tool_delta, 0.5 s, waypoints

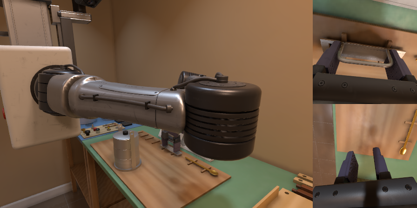R 65 231 621, -24 95 19, 61 0 79, 32. L 64 434 925, 0 100 0, 58 -1 -81, 85. Base. Camera 1331, -1 21 98, 100 3 0

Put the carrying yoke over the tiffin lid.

L461496443500500500490 B500500500
